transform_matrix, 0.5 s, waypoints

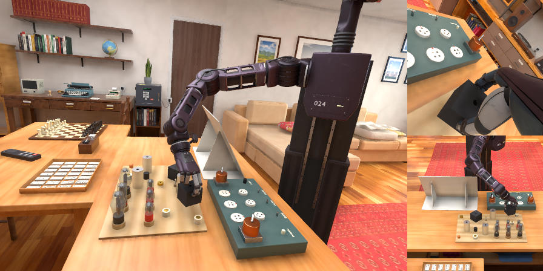R 470 -352 898, 0 0 -100, 46 89 0, 53, tips 13 8 105, 20 73 106, 5 73 105, -8 34 49, -18 34 44. Base. Camera 1018 -43 1259, -86 -43 -28, -47 88 8
matrix: -0.889 0.458 -0.001 0.470 0.458 0.889 -0.004 -0.352 -0.001 -0.004 -1.000 0.898; gripper: 0.053; thumb: 0.013 0.008 0.105; index: 0.020 0.073 0.106; middle: 0.005 0.073 0.105; ring: -0.008 0.034 0.049; little: -0.018 0.034 0.044
base: 0.000 0.000 0.000

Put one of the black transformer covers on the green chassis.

matrix: -0.788 0.616 -0.007 0.485 0.616 0.788 0.005 -0.254 0.009 -0.001 -1.000 0.958; gripper: 0.038; thumb: 0.014 0.029 0.101; index: 0.019 0.063 0.105; middle: 0.005 0.060 0.103; ring: -0.009 0.035 0.047
